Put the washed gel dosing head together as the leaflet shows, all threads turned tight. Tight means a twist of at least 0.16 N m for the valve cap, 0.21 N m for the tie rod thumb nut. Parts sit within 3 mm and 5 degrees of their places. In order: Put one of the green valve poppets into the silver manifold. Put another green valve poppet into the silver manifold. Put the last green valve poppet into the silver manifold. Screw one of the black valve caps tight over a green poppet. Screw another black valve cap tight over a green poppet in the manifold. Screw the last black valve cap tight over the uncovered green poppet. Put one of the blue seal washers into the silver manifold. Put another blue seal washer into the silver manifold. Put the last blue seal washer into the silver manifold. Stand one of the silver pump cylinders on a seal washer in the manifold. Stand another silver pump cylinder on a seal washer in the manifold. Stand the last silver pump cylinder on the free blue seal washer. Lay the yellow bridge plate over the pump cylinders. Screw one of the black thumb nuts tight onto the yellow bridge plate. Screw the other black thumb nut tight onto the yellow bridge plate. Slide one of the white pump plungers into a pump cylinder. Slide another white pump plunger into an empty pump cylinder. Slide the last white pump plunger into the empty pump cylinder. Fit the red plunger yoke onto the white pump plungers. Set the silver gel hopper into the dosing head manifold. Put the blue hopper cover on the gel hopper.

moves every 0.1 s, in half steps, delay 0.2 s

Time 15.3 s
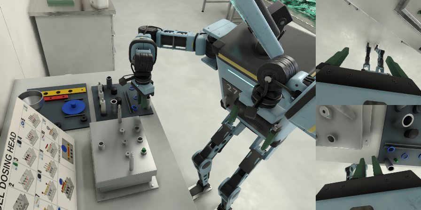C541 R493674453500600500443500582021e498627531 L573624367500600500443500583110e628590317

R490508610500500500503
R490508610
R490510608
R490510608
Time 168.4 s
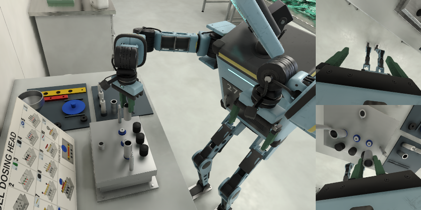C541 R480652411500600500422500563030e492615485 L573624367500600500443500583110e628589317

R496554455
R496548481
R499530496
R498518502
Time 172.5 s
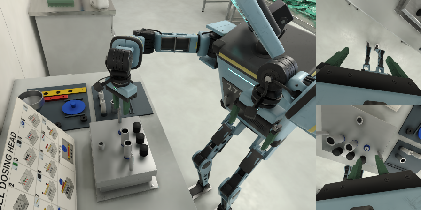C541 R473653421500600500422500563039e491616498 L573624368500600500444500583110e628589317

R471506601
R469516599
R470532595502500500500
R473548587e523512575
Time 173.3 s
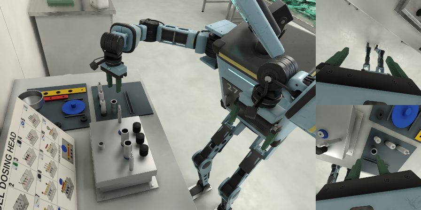C541 R462665460500600500422500563042e497622530 L573624368500600500443500583110e628589317

R498546504
R500528500
R500516498
R500510500
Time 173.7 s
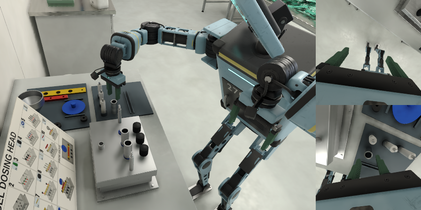C541 R461678464500600500422500563042e498625532 L573624367500600500443500583110e628589317

R500504500
hold
hold
R498512498
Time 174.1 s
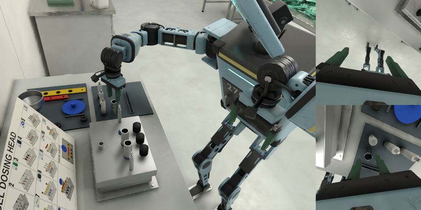C541 R461680464500600500422500563042e498626532 L573624368500600500443500583110e628589317

R498526498
R498536498
R498536500
R500528500
R500518500
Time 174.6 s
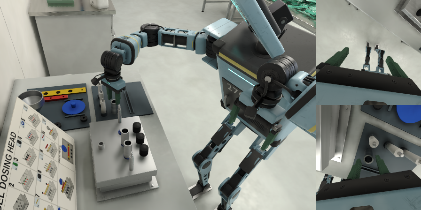C541 R461686463500600500422500563042e498628531 L573624368500600500444500583110e628589317

R500508500
hold
R500500500500500500478
hold
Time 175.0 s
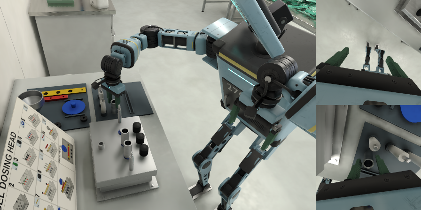C541 R461689463500600500422500563042e498629531 L573624368500600500444500583110e628589317

hold
hold
hold
hold
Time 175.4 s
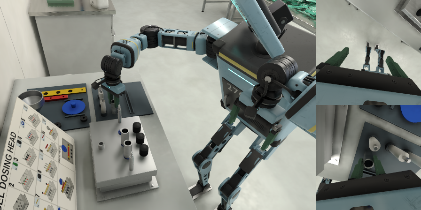C541 R461689463500600500422500563029e498629531 L573624368500600500444500583110e628589317

R502482500
R504458499e499480504
R509428493e498470502
R520410486
R538406473
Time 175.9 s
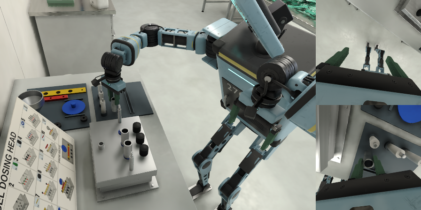C541 R461681463500600500422500563029e498626531 L573624368500600500443500583110e628589317

R551416462
R565432452
R572444443
R565452430e481480445
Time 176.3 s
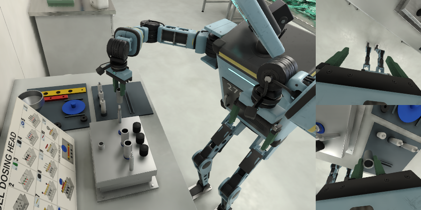C541 R474661454500600500422500563029e496621528 L573624368500600500443500583110e628589317

R551452420e479476429
R528452411e480478417
R506454406e485464409
R484462403e492458406
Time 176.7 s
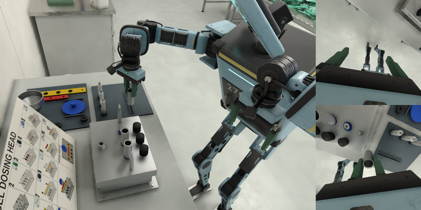C541 R483651436500600500422500563029e492617513 L573624368500600500443500582110e628589317

R472476404e497472401
R471516416e501498417
R474554434e502520438
R481568461e502528470
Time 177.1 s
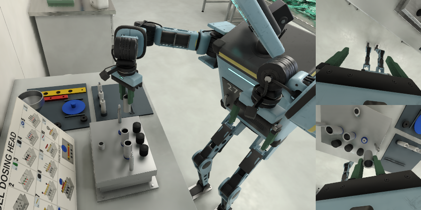C541 R478649419500600501422500563029e491611493 L573624367500600500444500583110e628589317

R492564485
R496548498
R500528502
R500516502
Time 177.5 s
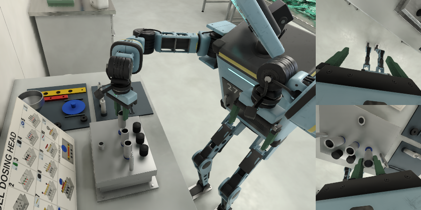C541 R476662413499600500422499563029e491617489 L573624368500600500444500583110e628589317

R500508500
R500504500
hold
hold
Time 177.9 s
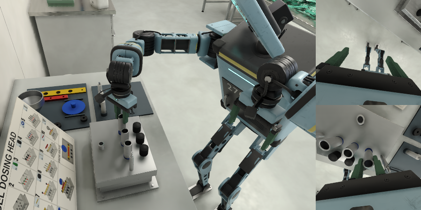C541 R476664413499600500422500563029e491618489 L573624367500600500444500583110e628589317

hold
R500500502
R500502502
R500504502
R500506502
R500508500
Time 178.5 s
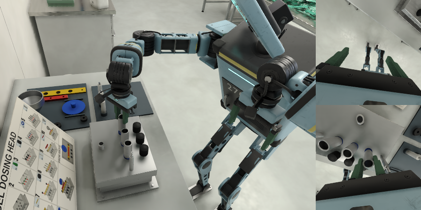C541 R476665414499600500422500563029e491618489 L573624367500600500443500583110e628589317

R500510500
R500510500
R500510500
R500510500
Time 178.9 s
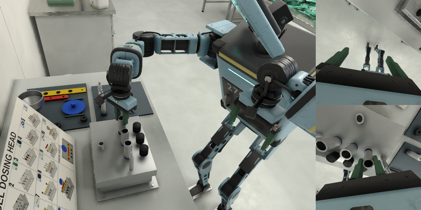C541 R476667414500600500422500563029e491619489 L573624367500600500443500583110e628589317

R500510500
R500506500
hold
hold
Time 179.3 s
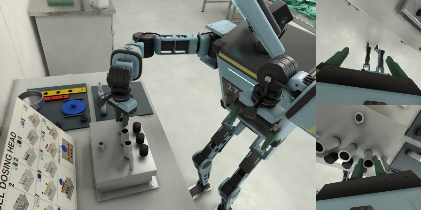C541 R476668414499600500422500563029e491620489 L573624368500600500443500583110e628589317

R500504500500500498510
hold
hold
hold
R500488500
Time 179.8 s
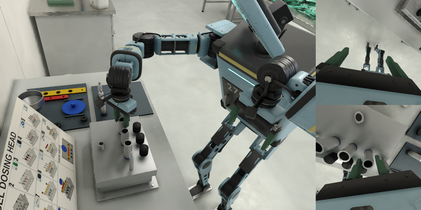C541 R476669414500600500422500563039e491621489 L573624367500600500444500583110e628589317

R500468500
R495444509
R487422525e499458520
R476414545
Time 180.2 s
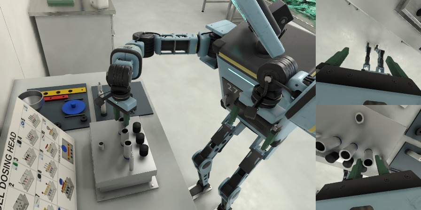C541 R476664414500600500422500563039e491618489 L573624367500600500443500583110e628589317

R467424566
R457438581500500500500
R453448587
R450454592e507474567
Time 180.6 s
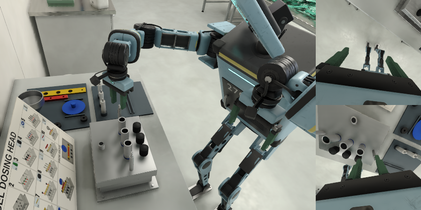C541 R470648425500600500422500563039e491610499 L573624367500600500444500583110e628589317

R452460595e511468568
R452464595e512474562
R450466594
R450472594
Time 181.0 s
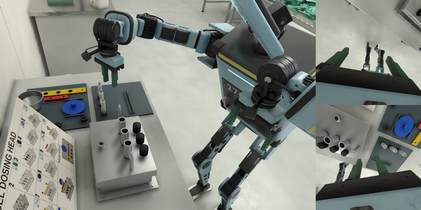C541 R459638445500600500422500563039e493605513 L573624368500600500443500583110e628589317

R450470594500500502500
R447470596
R449474596
R449480596
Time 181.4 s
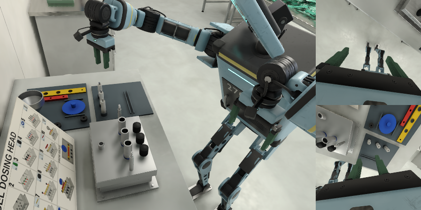C541 R447630468500600499422500563039e495604522 L573624368500600500444500583110e628589317

R450486592e510486519
R458496577
R473508551
R485516526
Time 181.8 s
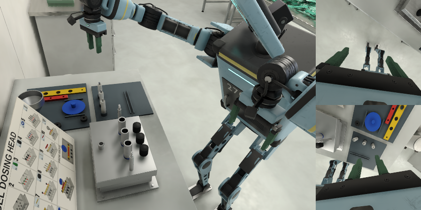C541 R437627486500600499423501563039e497601526 L573624368500600500443500583110e628589317

R493508509
hold
hold
hold
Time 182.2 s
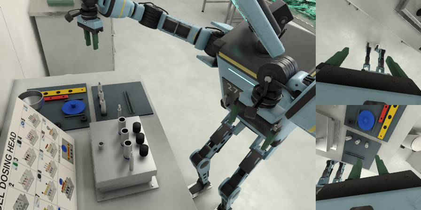C541 R434629491500600500422500563039e497602526 L573624367500600500443500583110e628589317

R500500500 B500499501
B501495505
B502490510
B503485515
B505481520
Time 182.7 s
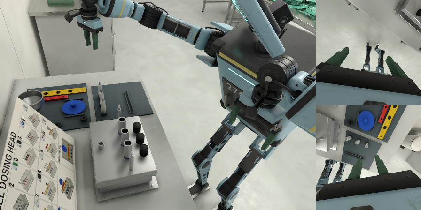C541 R433629489500600500422500562039e495602526 L573624368500600500442500582110e629589319

B506477525
B507473529
B507469532
B508466534
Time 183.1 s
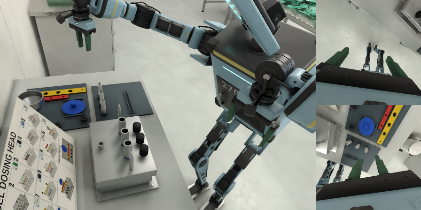C541 R425629483500600500418500557039e483602523 L572624371500600500438500578110e631589326

B509465536
B509464538
B509463539
B509463539
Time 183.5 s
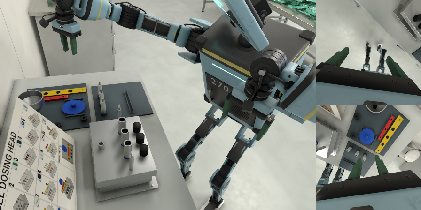C541 R410629471500600500412500547039e464602518 L569624376500600500429500570110e633589338

B509464539
B509466537
B508468534
B507470530
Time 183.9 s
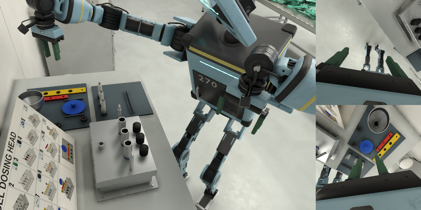C541 R398629458500600500407500538039e446602509 L567624381500600500422500562110e634589350

B506474527
B506478523
B505482519
B503487514
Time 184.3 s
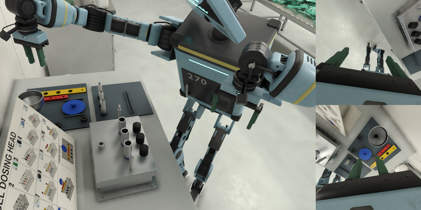C541 R388629445500600500404500529039e433602502 L564624385500600500416500555110e634589359

B501492509
hold
hold
hold
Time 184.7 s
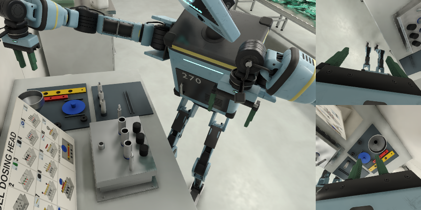C541 R386629441500600500403500526039e429602499 L563624386500600500415500552110e634589362

hold
hold
hold
hold
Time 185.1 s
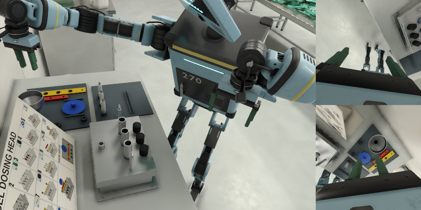C541 R386629441500600500403500526039e429602499 L563624386500600500415500552110e634589362

hold
R504510515500506500500
R510522532500514500503
R515538552500524500500
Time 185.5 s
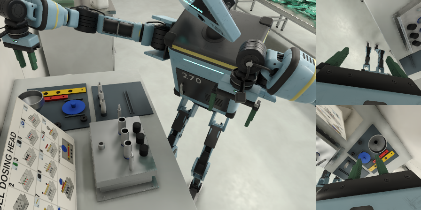C541 R387630442500600500404500528039e428603501 L563624385500600500415500552110e634589362

R521548569500532500500
R524556578500536498500
R524558580500538498504
R524556580500538498500
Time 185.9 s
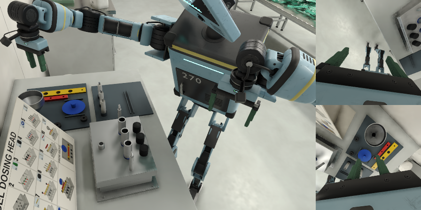C541 R391640456499600500412500548042e429610519 L563624386500600500415500552110e634589362

R524556580500536498500
R524558580500536500500
R524562580500538500503
R523564575500538498500
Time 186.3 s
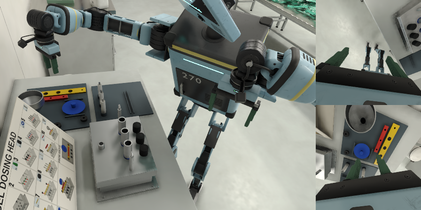C541 R396652473500600500429500570046e434615539 L563624386500600500415500552110e634589362

R521568571500536498500
R520574565500536500500e539512561
R516578561500536500503e536510551
R513582552500536498500e531510542
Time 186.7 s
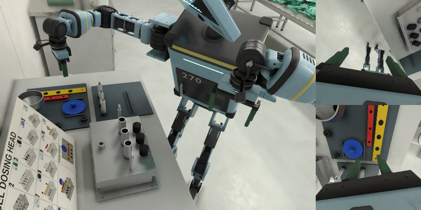C541 R401667489500600500451500587049e443617554 L563624386500600500415500552110e634589362

R513584542500534498500
R509580527500520500500
R504566517
R501546506
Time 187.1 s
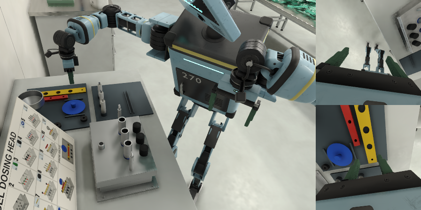C541 R404685498500600500471500596052e448618560 L563624386500600500415500552110e634589362

R500528502500500500500
R498514500
R500508500
R500504500
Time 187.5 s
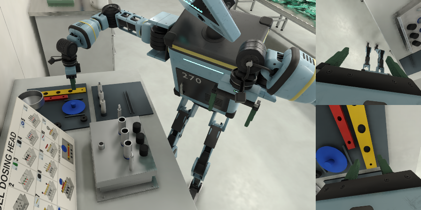C541 R404692499500600500472500596052e448618560 L563624386500600500415500552110e634589362

hold
hold
R502504500
R506512501
R504528501
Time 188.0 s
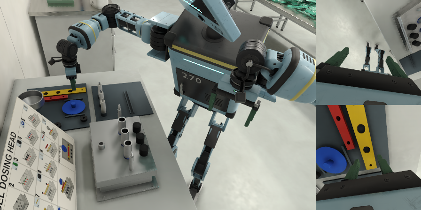C541 R404693499500600500471500596052e448618560 L563624386500600500415500552110e634589362

R502540500
R500536500
R500524500
R500512500
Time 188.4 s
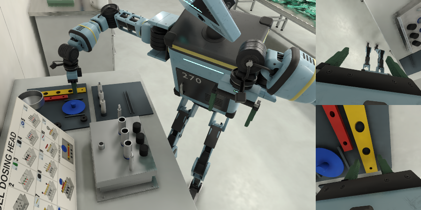C541 R405700499500600500471500596052e446618558 L563624386500600500415500552110e634589362

hold
R500502500500498500479
hold
hold
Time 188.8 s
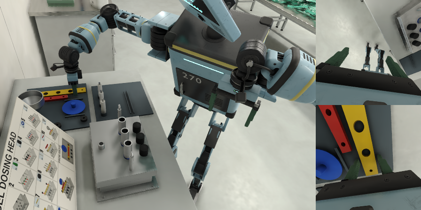C541 R405701499500600501471500596040e446618558 L563624386500600500415500552110e634589362

hold
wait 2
R500484498
R501460496
R502428496e516506520
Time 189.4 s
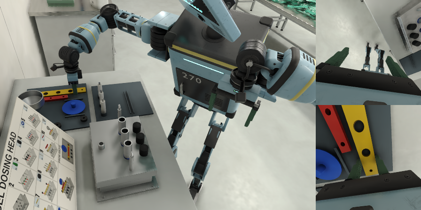C541 R405700499501600500471500596040e446618558 L563624386500600500415500552110e634589362

R509404495500498502500
R513398490500486502500
R520402484500472500500
R529408478500464500500
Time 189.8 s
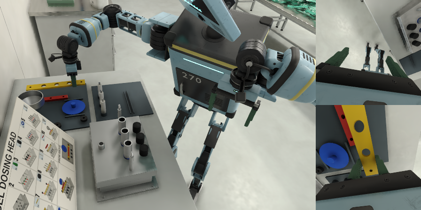C541 R406682498500600500467500594040e449618562 L563624386500600500415500552110e634589362

R538414473500462502500
R549424462500462502500
R558436453500464500500e481504477
R565454446500464500500
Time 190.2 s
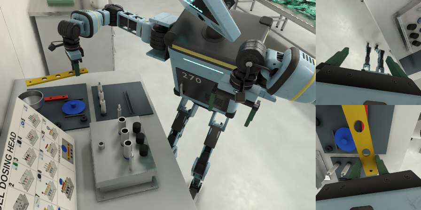C541 R414664492500600500442500582040e448617561 L563624386500600500415500552110e634589362

R572468443500464500500
R574478439500464500500
R575484435498464500500
R573486433498462500500
